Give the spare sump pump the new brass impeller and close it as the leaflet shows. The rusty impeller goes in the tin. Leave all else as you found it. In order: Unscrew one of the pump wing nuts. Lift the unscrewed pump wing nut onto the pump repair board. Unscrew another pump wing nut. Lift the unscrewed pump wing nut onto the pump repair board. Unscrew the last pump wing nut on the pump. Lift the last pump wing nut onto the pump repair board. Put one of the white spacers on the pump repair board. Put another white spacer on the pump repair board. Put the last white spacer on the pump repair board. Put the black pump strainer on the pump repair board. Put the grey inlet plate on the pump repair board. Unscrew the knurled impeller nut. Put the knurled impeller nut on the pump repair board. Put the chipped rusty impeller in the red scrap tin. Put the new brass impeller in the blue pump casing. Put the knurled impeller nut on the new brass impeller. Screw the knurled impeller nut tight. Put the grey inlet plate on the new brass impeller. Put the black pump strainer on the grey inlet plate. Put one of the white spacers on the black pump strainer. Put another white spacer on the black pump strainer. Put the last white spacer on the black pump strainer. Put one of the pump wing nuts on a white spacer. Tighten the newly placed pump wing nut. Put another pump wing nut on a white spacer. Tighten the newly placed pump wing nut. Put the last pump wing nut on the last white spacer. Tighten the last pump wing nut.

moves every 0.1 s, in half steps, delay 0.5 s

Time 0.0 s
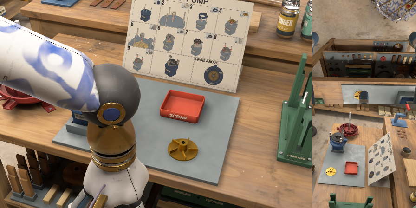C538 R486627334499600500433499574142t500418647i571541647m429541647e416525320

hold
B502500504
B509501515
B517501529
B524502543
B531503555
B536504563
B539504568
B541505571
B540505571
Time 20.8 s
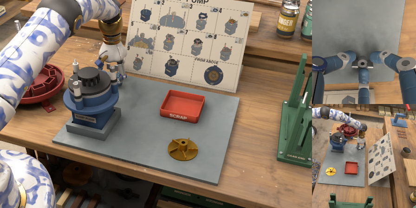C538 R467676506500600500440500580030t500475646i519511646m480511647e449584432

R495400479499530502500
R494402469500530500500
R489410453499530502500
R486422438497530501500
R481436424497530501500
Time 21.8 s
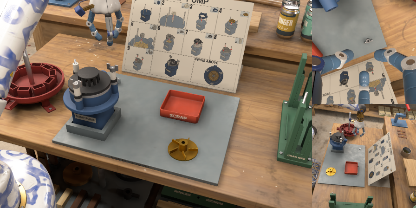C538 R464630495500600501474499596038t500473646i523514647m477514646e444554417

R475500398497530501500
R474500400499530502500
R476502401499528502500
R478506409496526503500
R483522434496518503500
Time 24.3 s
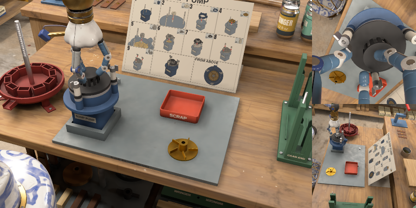C538 R456630447500600500532501595039t500471647i523514647m477514646e429528380

R499500463
R515500467t500495502
R529500475t500494502
R537500490t500493502
R540500506t500495501
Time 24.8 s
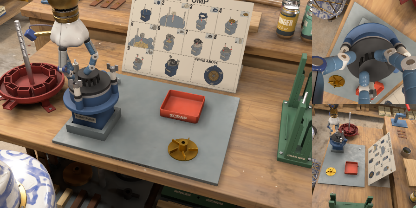C538 R448630446500600500532500595035t500478645i523514647m477514646e426527379

R532500521
R519500533
R503500538t500504499
R487500534t500505498
R472498523t500506498
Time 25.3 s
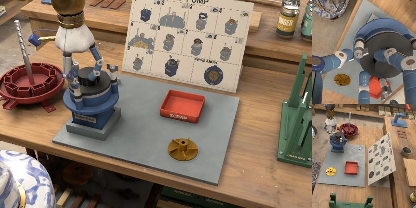C538 R454630440500600500532500595040t500470648i523514647m477514646e426526375

R465498511t500506498
R463500494t500505499
R468500479
R483500468t500499501
R496500464t500497501
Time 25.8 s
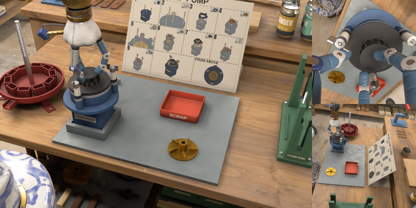C538 R455630448500600500532500595040t500470647i523514647m477514646e429528381

R513500466t500495502
R526500473t500494502
R536500488t500493502
R542500502t500494502
R535500519
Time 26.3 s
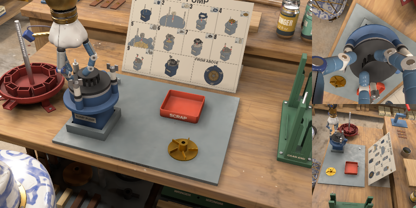C538 R448630444500600500532500595034t500479645i523514647m477514646e426527377

R522500532t500501500
R503500538t500503499
R487500536t500505498
R475500525t500506498
R466500513t500506498
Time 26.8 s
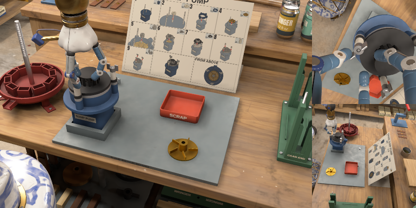C538 R456629441499600500532500595040t500469648i523514647m477514646e426527376

R463498496t500504499
R467500480
R478500468
R493500462t500497501
R512500465
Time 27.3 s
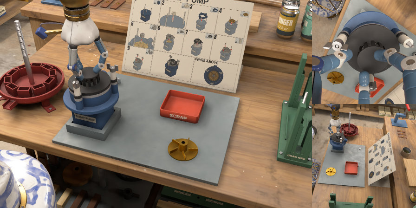C538 R454630449500600500532500595038t500472647i523514647m477514646e429529382

R526500473t500495502
R534500487t500494502
R541500499
R536500517
R524500531
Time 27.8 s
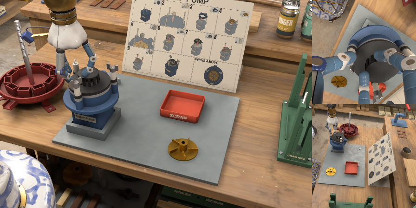C538 R448629443500600500532500595035t500477645i523514647m477514646e425527376

R505500537t500503499
R490500536t500504499
R476498528t500505499
R466498516t500506499
R462500498t500505499
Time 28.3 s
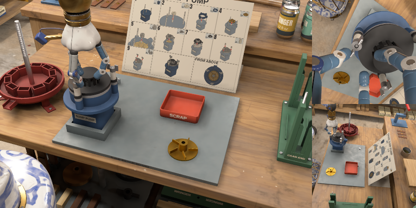C538 R457629442499600500532500595041t500469648i523514647m477514646e427527377

R466500484t500502499
R477500472
R492500464t500497500
R508500464
R520502467500504500500t500494502
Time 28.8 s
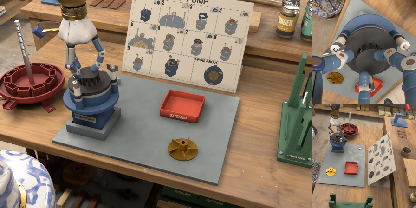C538 R452629449500600500532500595037t500474647i523514647m477514646e428528381

R514506474500520500500t500494502
R503512477500534500500t500494502
R499508488500524500500
R499502497500508500500t500500501
Rt500502500
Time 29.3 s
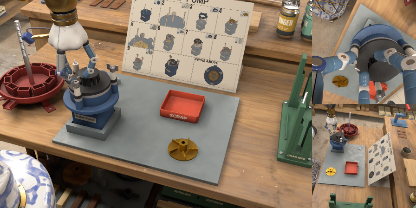C538 R449629441500600500532500595035t500477645i523514647m477514646e424526375

hold
Rt500504499i497498500m502499500
R500500500500502500500t500509500i493495500m507496501
R500500500500504500500t500513500i489494500m510494500
R500500500500500500500t500511500i493496500m510494500
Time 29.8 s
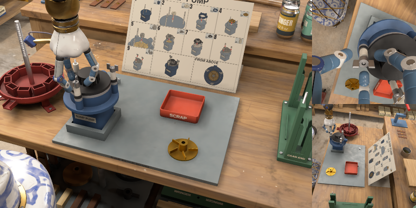C538 R450631438500600500548500588039t500472647i523514647m477514646e424526373

R500498500498492499500t500504498i494497498m505497498
R502498501498484499500t500506496i491495495m507495496
R502500501500474500500t500510494i487493492m511493492
R503498499500444500500i488493493
R503496499500412500500
R503496499500398500500
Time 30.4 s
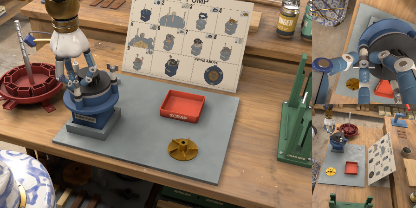C538 R450631438500600500549500587018t500483648i515509647m485509647e424526373

R503496499500394500500
R503496499499394497500i489495494
R502496501499394497500
R504496502500394500500
R504496502500396500500
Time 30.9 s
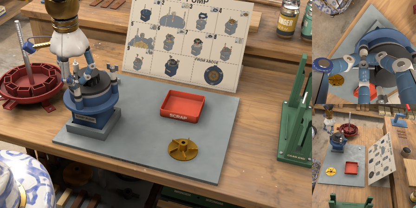C538 R450631438500600500508500600012t500485645i512505645m488507645e424526373

R502496501501394498500
R502496501501402498500
R502486501500440500500
R501472503500480500500
R504458509
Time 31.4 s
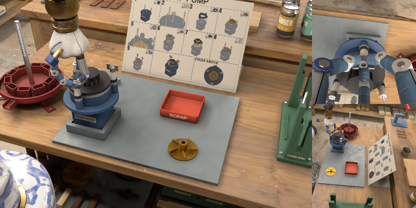C538 R450631437500600500420500560011t500486645i512505645m488508645e424526373

R508454520t500506498i492497496m508494496
R520468547500504500500t500504498i494498497m507496497
R534486572500508500500t500505498i492498497m508495496
R542498591500510500500t500507497i491497496m510494495e558524570
R542500595500508500500t500508496i490496494m511493493
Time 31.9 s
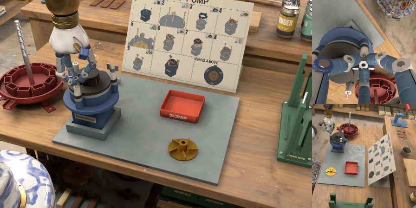C538 R450628438500600500400500497011t500486645i511505645m488508645e423526371

R544500596500508500500i490495494
R544504596503510499500
R543514593503510499500i491496495
R541526590503510499500
R535550580503508499500
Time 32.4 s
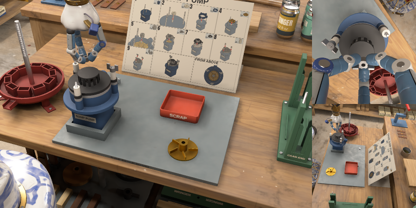C538 R457621453500600500400500502011t500486645i511506645m487508645e431529381

R528572562503508499500
R519588542501510498500
R511600522501510498500
R504604509503508499500
R499604502503508499500
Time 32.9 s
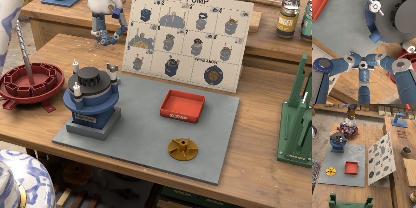C538 R469624479499600499401499510011t500486645i510506644m487507645e444543404

R498606499503508499500
R500604500503508499500
R501590498
R501572498
R498546499
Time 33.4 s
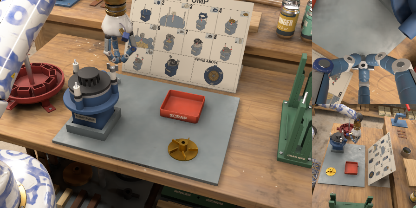C538 R473648489499600499402500518011t500486645i510506644m487507645e449557417

R498526499
R500510500t500505497i493497496m510495495
Rt500504498i495498498m508496496
hold
Rm507495496
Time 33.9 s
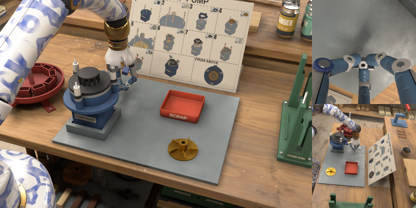C538 R473674489500600500403500523011t500486645i510506644m487507645e452568423

Rt500503499i495498498m505496498
Rt500501499i498499499m502499499
Rt500499500i501500500m500501500
Rt500499500i501501500m499501500
Rt500498500i502501500
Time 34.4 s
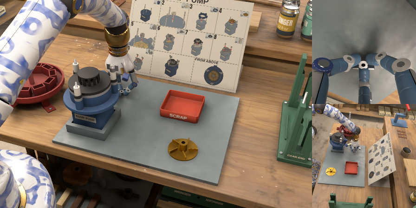C538 R473677489500600500403500523012t500486645i511506645m488508645e452569424

Rt500497500i502502500m498501500
Rt500494500i506504500m495503500
R500498500t500492501i509506501m492504501
R500492500t500493501
R500470500t500495501i505504501
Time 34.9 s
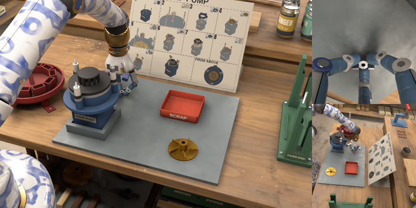C538 R473677489500600500403500523014t500485645i512506645m486509646e452569424

R501446498500502500500
R499422497500520500500i502501500
R498404499500542500500t500499500
R500396500499558502500
R500394500499568502500m499500500
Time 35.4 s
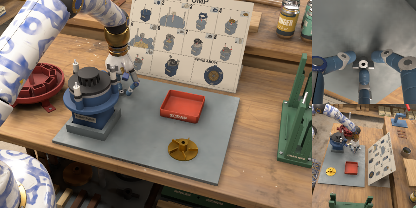C538 R473676489500600500403500523032t500476646i520511646m479512646e452569424

R500394496499572502500
R499396488499574502500
R497402471499572502500
R497412451497572501500
R497434426497572501500
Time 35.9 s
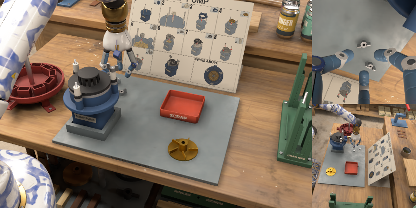C538 R473654489500600501413500550037t500473647i523513646m478513647e448558418

R497458408500574500500
R498478402500572500500
R497494403499566502500
R497518428497550501500
R498538456497530501500
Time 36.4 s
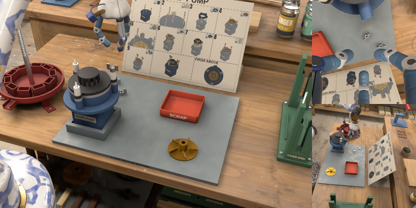C538 R473627483500600500465500594038t500473647i524513646m477513647e440546410

R499542481497514501500
R501534494
R501520498
hold
hold
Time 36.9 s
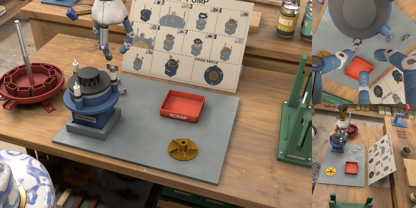C538 R472623459501600501526499597038t500473647i524513646m477513647e432533392

hold
R507500508
R517500516
R526500519
R532500517
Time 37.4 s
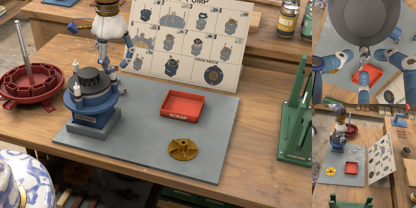C538 R472630456500600500532500595038t500473647i524513646m477513647e433533393

R526500523
R516500534
R498500538t500503499
R482500534t500504499
R471500521t500505499
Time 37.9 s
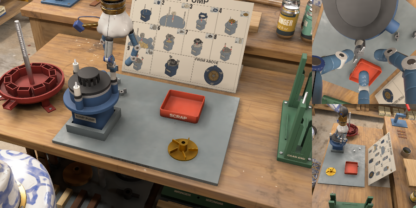C538 R476630459500600499532501595038t500473647i524513646m477513647e435535396

R464498508502500501500
R464498492
R469500477
R484500466
R499500463t500496501
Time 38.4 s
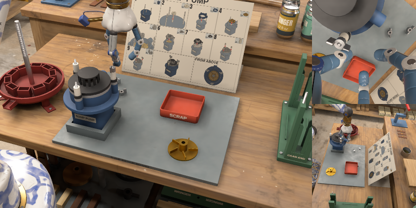C538 R477630467500600499532501595039t500472647i524513646m477513647e437539402

R518500466t500495501
R529500475t500494501
R537500490t500494501
R540500506t500496501
R532500521t500499501
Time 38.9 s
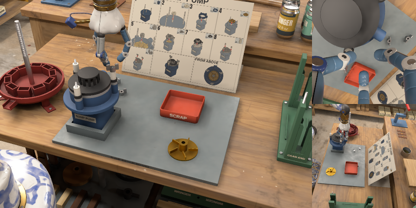C538 R470630463500600500532500595034t500478645i524513646m477513647e433536397

R519500533
R500498538t500503500
R486500535t500505499
R473500524t500507498
R465498511t500507498
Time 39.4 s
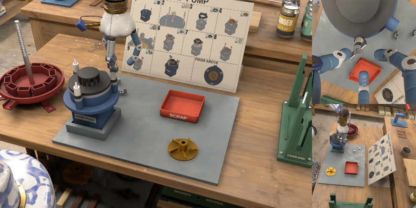C538 R478630460499600500532500595040t500469647i524513646m477513647e436536396

R462498495
R468500479
R481500467
R496500461t500497501
R513500466t500495502
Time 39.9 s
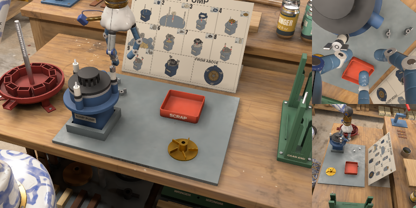C538 R475630468500600500532500595038t500473647i524513646m477513647e437539402

R528500474t500494502
R538500488t500494502
R539500503t500495501
R533500520
R522500532
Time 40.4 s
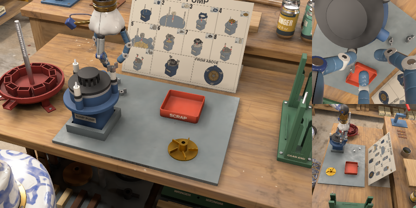C538 R470630461500600500532500595034t500478645i524513646m477513647e433535396

R505498537t500503499
R487498536t500505499
R474500527t500506499
R466500513t500506499
R462500495t500504499
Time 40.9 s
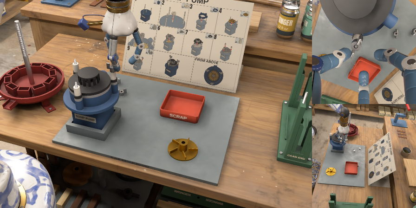C538 R478630462499600500532500595041t500468648i524513646m477513647e437537397

R465500481
R480500469
R495500463t500497501
R512500465t500496501
R524498472t500495501
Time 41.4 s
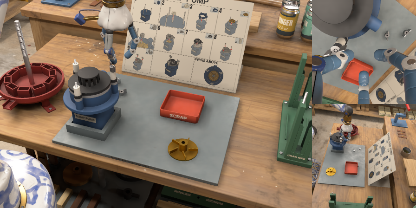C538 R473630468500600500532500595037t500475646i524513646m477513647e436539401

R537498486t500495501
R540500501t500495501
R534500518t500498501
R524500531
R508500536t500503500
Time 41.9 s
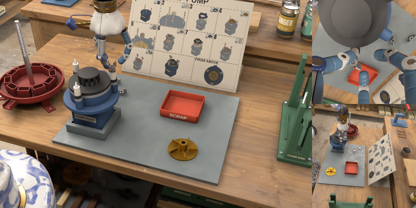C538 R471630460500600500532500595035t500476646i524513646m477513647e433535395

R490500536t500505499
R474498527
R466500516t500506498
R462500500
R466500484t500502499
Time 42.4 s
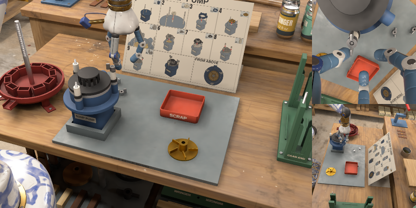C538 R479630463499600500532501595041t500468648i524513646m477513647e437537399

R478500470
R492500464t500498501
R510500464t500496502
R520500467500504500500t500494502
R515506472500520500500t500494502
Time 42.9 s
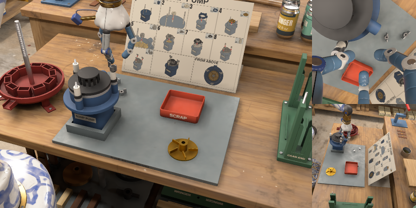C538 R472630467500600500532500595036t500476645i524513646m477513647e435538401

R505512478500534500500t500495501
R499508488500524500500t500497501
Rt500499500
Rt500501500
hold
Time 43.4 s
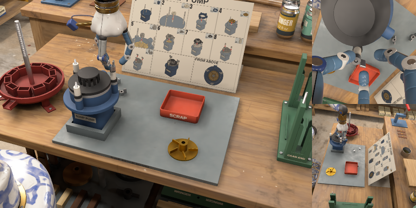C538 R472630459500600500535500594036t500475646i524513646m477513647e433534395

R500500500500502500500t500504499i498500500m502499500
R500500500500506500500t500509500i493497501m507496500
R500500500500508500500t500512500i490495500m510494500
R500498500500502500500t500511500i490494500m510495500
R500498500500494500500t500502498i497498498m503498498
R502500501500486500500t500507497i492495496m508496496
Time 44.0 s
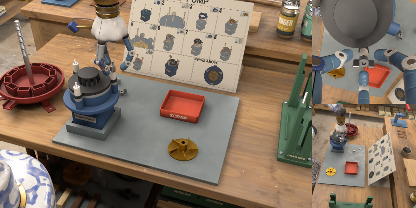C538 R472631456500600500548500588038t500472647i524513646m477513647e433534393

R502500501498474499500t500511495i488493493m512493493
R502498501498442499500t500511496i489494495
R503498499500410500500t500510496i490495495m511494494
R503496499500396500500
R503496499500392500500
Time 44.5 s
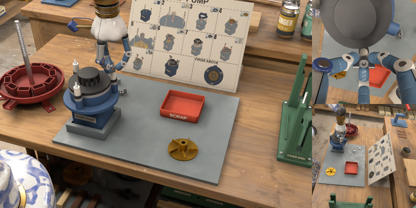C538 R472631456500600500548500588017t500482647i514508646m486508646e432534393

R503498499501392498500i490496494m511493494
R502496501501392498500
R502496501498392499500
R502496501498392499500
R502498501500392500500
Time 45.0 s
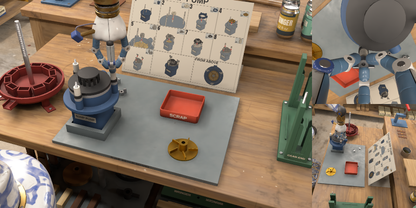C538 R472631456500600500478500598012t500485646i512505645m488507645e435534392

R502498501500400500500
R502486501500438500500
R501474498
R502460492501498498500
R505452478500500500500t500506497i491498497m509493495
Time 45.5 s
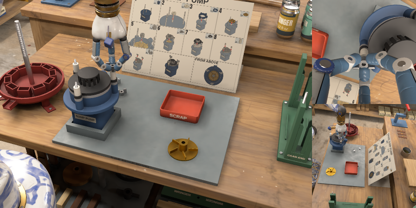C538 R472631456500600500405500532011t500486646i512505644m488508645e438534390

R516466449500496500500t500504498i493499498m507494496
R526490421500494500500t500505497i493499497m508493495
R529508407500494500500
R527522406497494501500
R525546416497492501500t500506497i492498496m510493494
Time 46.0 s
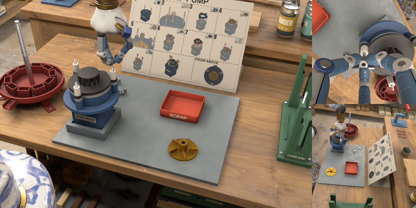C538 R472624455500600500400500494011t500486646i512505644m488508645e439532387

R522570433498492499500t500507496i491497495m511493493
R514588457498492499500t500508496i490497495m512492493
R508598477498492499500
R503602490500494500500
R501604498500494500500e546528545
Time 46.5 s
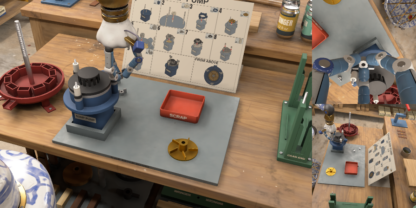C538 R479625433500600500401500488012t500486646i511506644m487507646e434528375

R500604500501492498500
R499602502501494498500
R500590500
R501572503
R499546502501498498500
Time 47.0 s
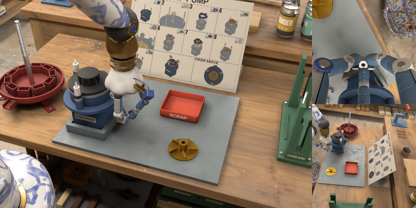C538 R482651424499600500402499481011t500486645i511506644m488507645e442531379

R499526502
R500510500t500506497i493499497m510494494
R500502500t500504498i495500498m508495495
hold
hold
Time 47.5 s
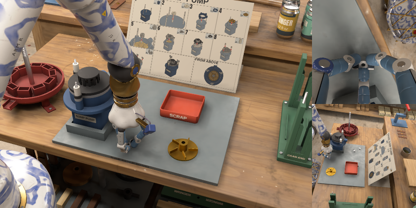C538 R482675424499600500403499477011t500486645i511506644m488507645e455541392

Rt500502499i497500499m504497498
Rt500501500i499500500m500500501
Rt500499500i501500500m499500500
Rt500498500i501501500m499501500
Rt500498500i502502500m498501500
R500500500t500497500i503502500m498501500
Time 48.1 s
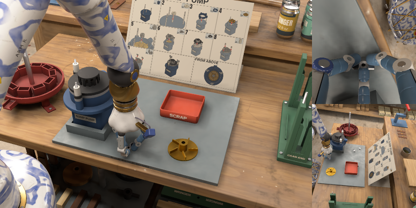C538 R482677424500600500403500477012t500486645i511506644m487508645e456543393

R500498500t500492501i508505501m493504501
R500492500t500491501i507505502m492505501
R500470500t500494501m495503501
R500444500t500498500
R500418500i501501500
R500398500i501501500
